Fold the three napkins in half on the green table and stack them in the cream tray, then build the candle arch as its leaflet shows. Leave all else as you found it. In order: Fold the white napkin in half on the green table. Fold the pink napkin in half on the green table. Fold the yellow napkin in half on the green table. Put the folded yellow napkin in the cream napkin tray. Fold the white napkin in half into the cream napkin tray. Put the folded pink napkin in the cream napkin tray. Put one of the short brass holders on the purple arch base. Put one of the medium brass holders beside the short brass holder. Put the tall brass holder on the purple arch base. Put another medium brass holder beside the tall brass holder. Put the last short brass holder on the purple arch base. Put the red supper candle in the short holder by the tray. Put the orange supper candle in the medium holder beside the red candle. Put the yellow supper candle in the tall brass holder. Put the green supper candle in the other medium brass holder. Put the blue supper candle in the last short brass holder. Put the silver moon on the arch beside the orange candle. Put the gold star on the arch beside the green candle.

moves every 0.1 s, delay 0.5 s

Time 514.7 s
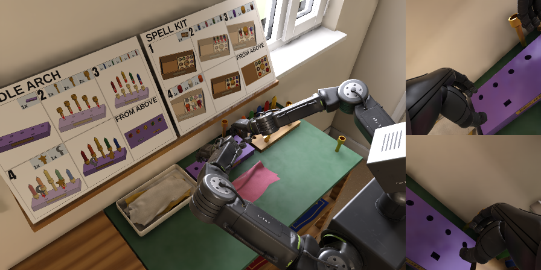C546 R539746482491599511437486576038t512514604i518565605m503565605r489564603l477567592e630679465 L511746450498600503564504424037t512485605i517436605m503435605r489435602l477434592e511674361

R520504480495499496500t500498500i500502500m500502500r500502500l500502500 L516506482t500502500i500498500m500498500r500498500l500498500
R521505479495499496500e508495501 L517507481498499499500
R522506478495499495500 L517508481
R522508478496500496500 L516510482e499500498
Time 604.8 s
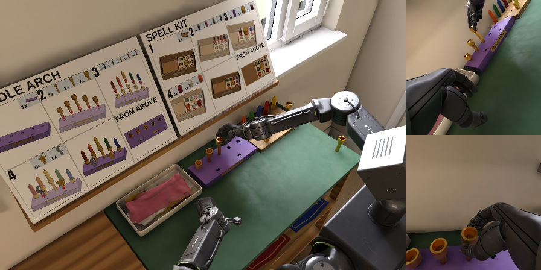C546 R522745477441580485473498596026t514520604i520559605m506559605r492536547l482535543e627691464 L509757401496599516523517404038t513486605i518436605m503436605r490435602l477433592e495692303

Rr500499506
Rt500497500i500503500m500503500l500500503
Rt500497500r500500503l500500501
Rr500500502l500500501
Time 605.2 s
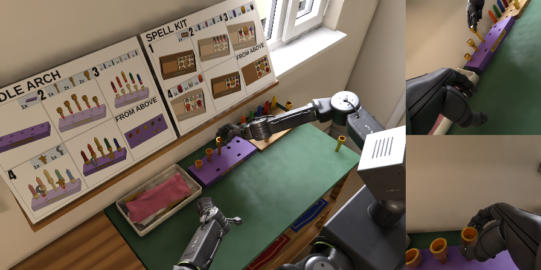C546 R522745477441580485473498596032t514517604i520562605m506562605r492535547l482535543e627691464 L509757401496599516523517404038t513486605i518436605m503436605r490435602l477433592e495692303

Rl500500501
R502499499t500498500i500502500m500502500
R503498500
R504496500
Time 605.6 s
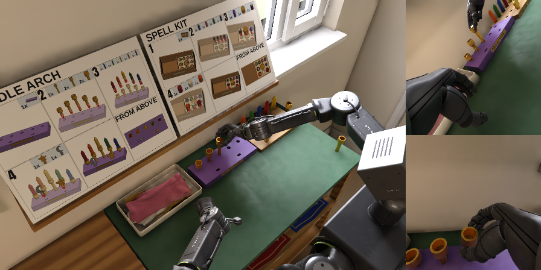C546 R522745477441580485473498596037t513515604i520564605m506565605r492534554l482533548e627691464 L509757401496599516523517404038t513486605i518436605m503436605r490435602l477433592e495692303

hold
hold
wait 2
R504495501
R507490502
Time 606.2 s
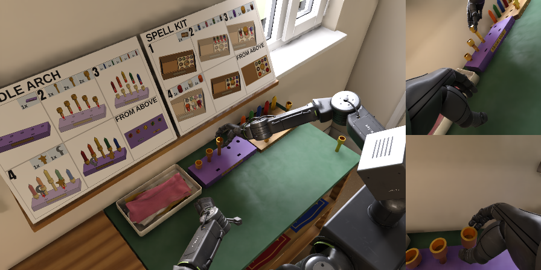C546 R522745477441580485473498596043t513512604i520567605m506567605r492534555l482533549e628691464 L509757401496599516523517404038t513486605i518436605m503436605r490435602l477433592e495692303

R510486502
R512486502
R519489502500500499500
R527492502500500498500
R533494502500501498500e527492504
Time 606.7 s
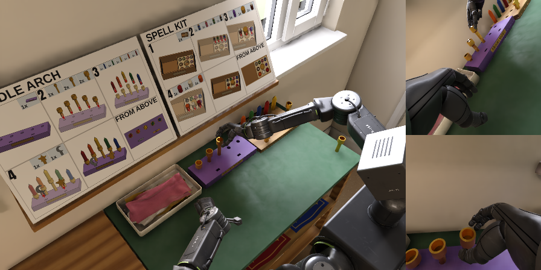C546 R523743478441580485474498596043t513512604i520567605m506568605r492534555l482533549e629690465 L509757401496599516523517404038t513486605i518436605m503436605r490435602l477433592e495692303

R536495501500501498500e528491503
R537495501500502498500
R538496501499502497500t500499500
R539496503
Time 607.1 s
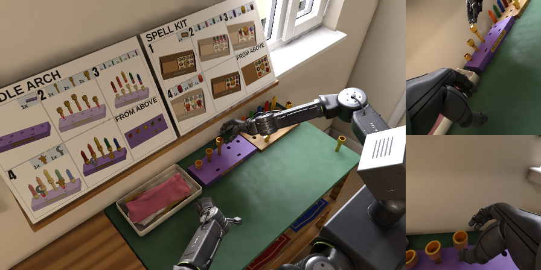C546 R528739478442580485474498596043t513512604i520567605m506568605r492534555l482533549e634688466 L509757401496599516523517404038t513486605i518436605m503436605r490435602l477433592e495692303

R540498504499501497500
R541499505500501498500
R542500505500502497500
R544500505500502497500e538500495
